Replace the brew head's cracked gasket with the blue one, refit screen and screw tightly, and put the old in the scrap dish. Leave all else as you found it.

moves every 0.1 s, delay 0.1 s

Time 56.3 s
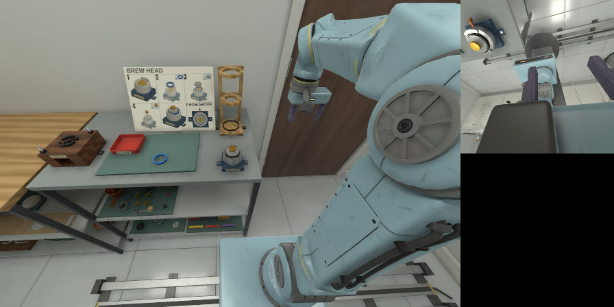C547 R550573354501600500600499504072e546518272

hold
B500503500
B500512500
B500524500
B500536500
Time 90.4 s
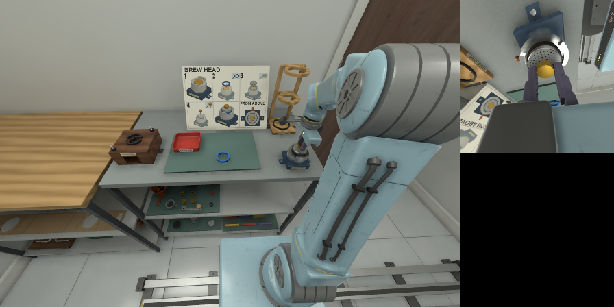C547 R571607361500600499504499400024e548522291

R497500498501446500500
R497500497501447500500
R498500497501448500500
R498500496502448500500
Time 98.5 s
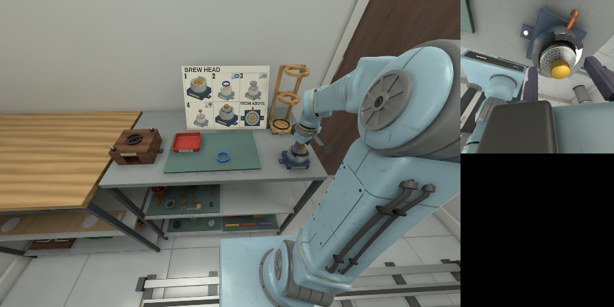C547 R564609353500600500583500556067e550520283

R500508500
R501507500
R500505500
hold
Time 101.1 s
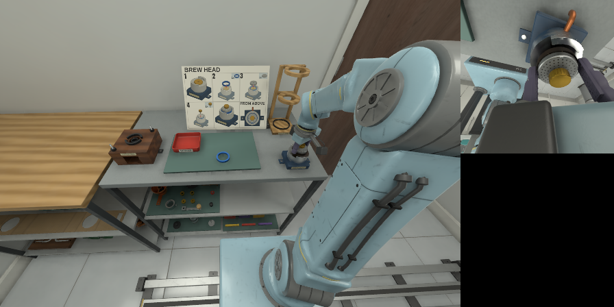C547 R565611354500600499585501553057e550520285

R500494500
R500495500
hold
hold
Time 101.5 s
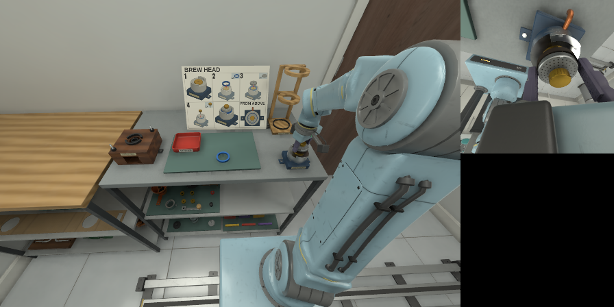C547 R565609354500600499585501553057e550520284

hold
R498491500501500499500
R493483499
R477486499
R461494499
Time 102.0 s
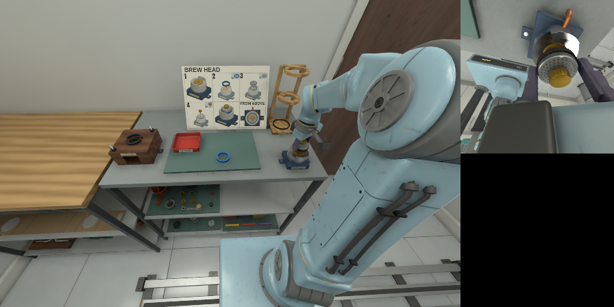C547 R563605354501600500585499552057e549519281

R451500498
R449504497
R449507498
R449507498
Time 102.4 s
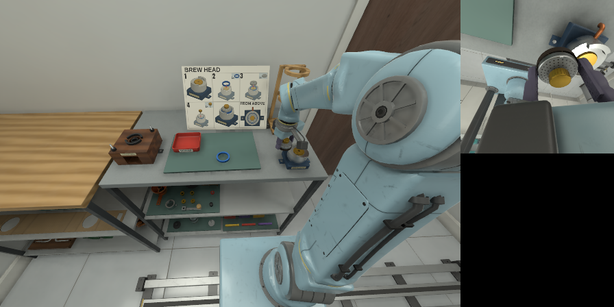C547 R544604353501600500585499553057e545519279

R451508498
R453513498
R462525498
R476536499
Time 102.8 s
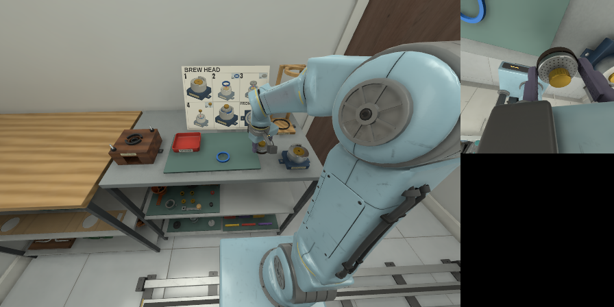C547 R523609352501600500585499553057e542520283

R488536500
R497528500
R501519500
R501512500
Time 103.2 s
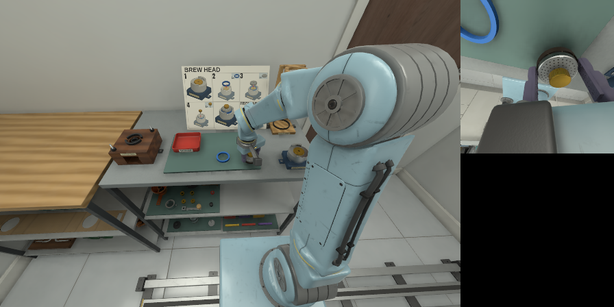C547 R516623352501600500585499553057e539522292

R500505500500500500500
hold
hold
hold
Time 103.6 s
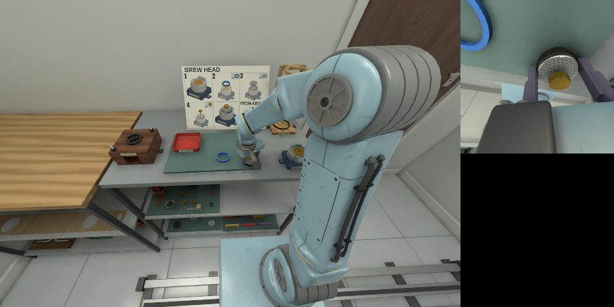C547 R516626352500600500585499553057e539523294

hold
R501500500500500500510
R501500500500500500508
hold
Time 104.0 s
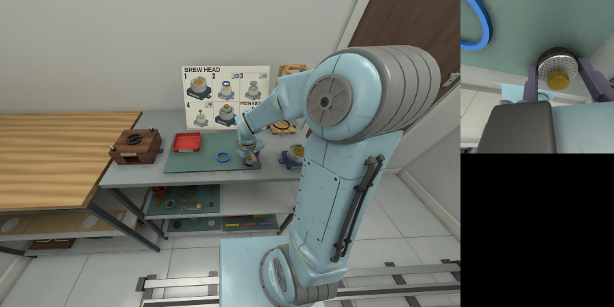C547 R516626352500600500585499553057e539523294

R500500500
R499495499
R498485498
R494473499500501500500
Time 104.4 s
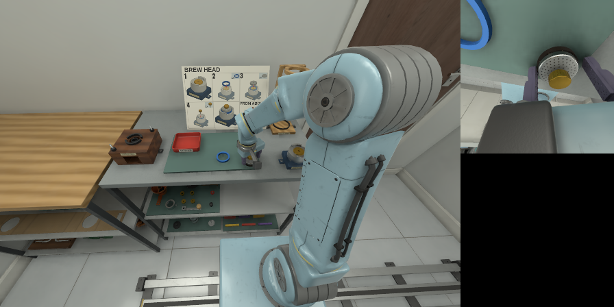C547 R516625352500600500585499553065e539523293

R490463502500504500500
R478468506500510500500
R461486509499519500500
R450503512499523500500
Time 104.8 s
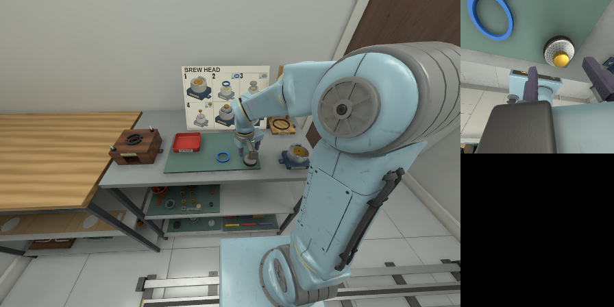C547 R511612353500600501589499546065e538521288

R449508513500524500500
R457506510500521500500
R468505508500516501500
R482503505500509501500
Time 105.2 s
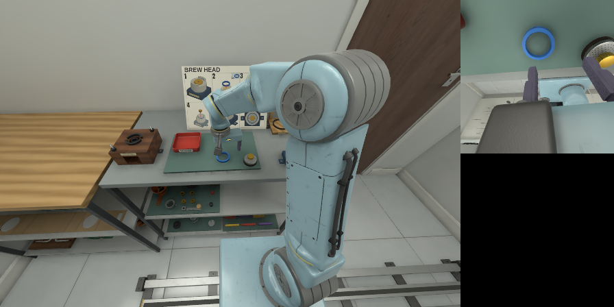C547 R490614358501600500599499514065e530525298

R492501502500504500500
hold
hold
hold
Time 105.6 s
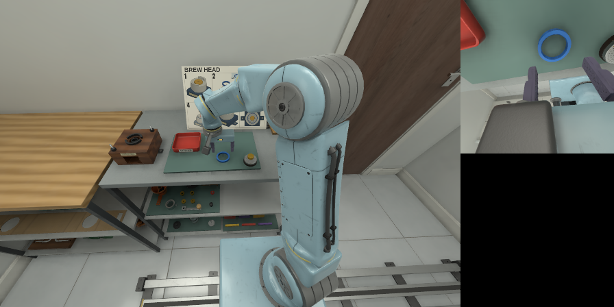C547 R485615359501600500600499505065e527527300

hold
R501502501500500500460
R501505501500500500460
R500508502500500500460
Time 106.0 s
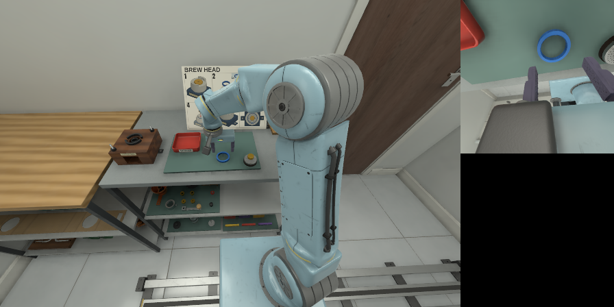C547 R485615359501600500600499505065e527527300

R500511503
R500518503500500501500
R500523503500500501462
R500519502
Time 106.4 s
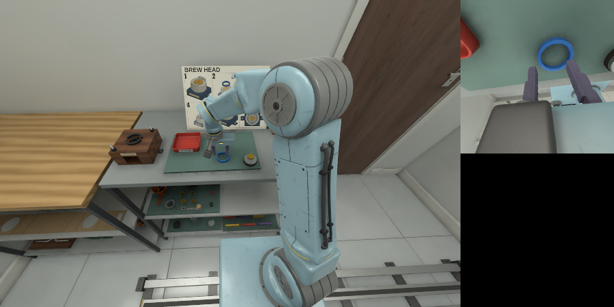C547 R485620360500600500600500505042e526528303

R500511500
hold
hold
R500500500
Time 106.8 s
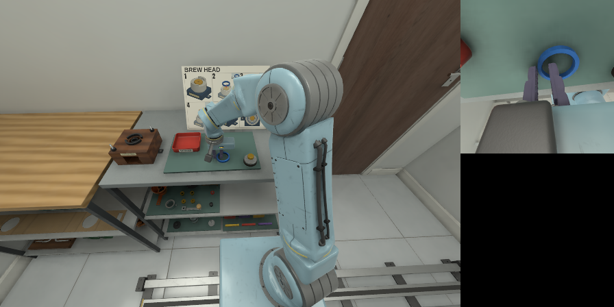C547 R485626361500600500600500505017e525530306

hold
R500500500500500500483
R501500500
R502500501
hold
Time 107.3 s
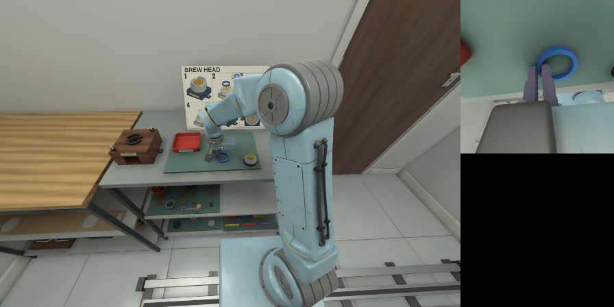C547 R486626361500600500600500505007e525530306

R501500500
hold
hold
hold
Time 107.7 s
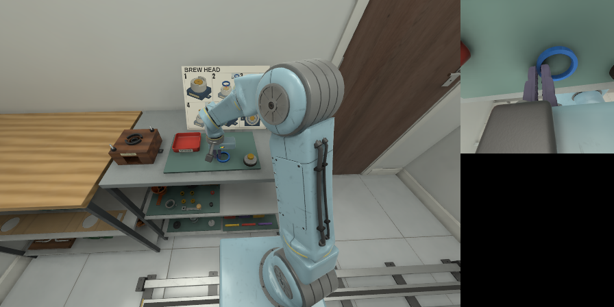C547 R486626361500600500600500505006e525529306

hold
R500491500
R500479500
R502465500
R506459500
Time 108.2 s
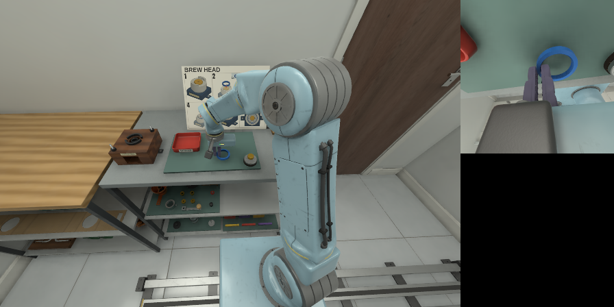C547 R486620361500600500600500505006e526528304

R521464499
R538475498
R549486498
R551493498
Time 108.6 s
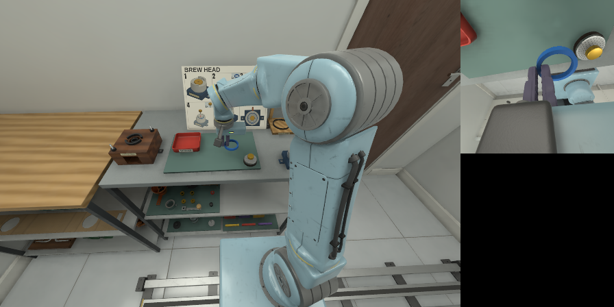C547 R498606360500600500600500505006e532524295

R553496498
R552496498
R553496498500500499500
R552497498
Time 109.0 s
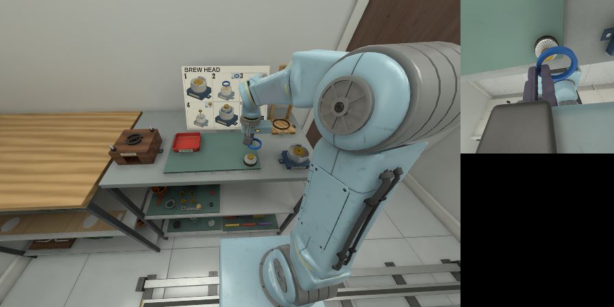C547 R520604359500600500600500505006e540521288

R552496498
R551496498
R552496498
R552497498
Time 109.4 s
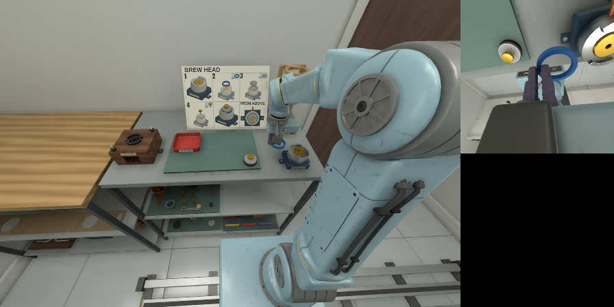C547 R543603358500600500600500505006e544520284

R548503498
R542509498
R527515499
R511517500
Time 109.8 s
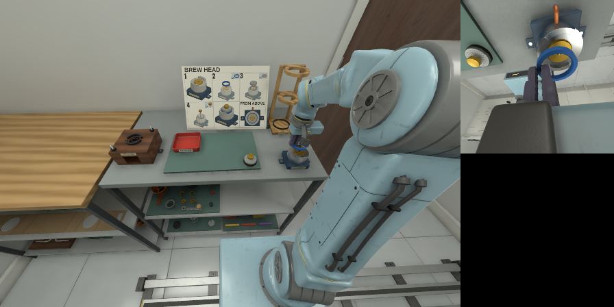C547 R562605357500600500600500505006e548520284

R501512500
hold
hold
hold
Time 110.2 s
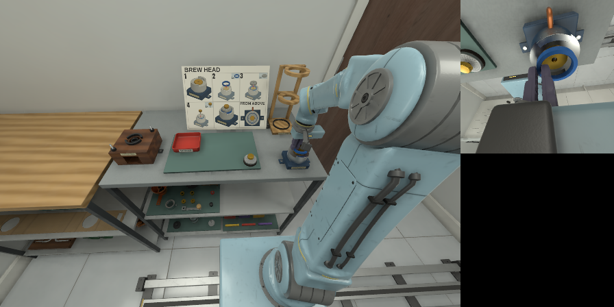C547 R564609357500600500600500505006e549521286

R500504500
R500508500
R501509500
R500506500
R500504501
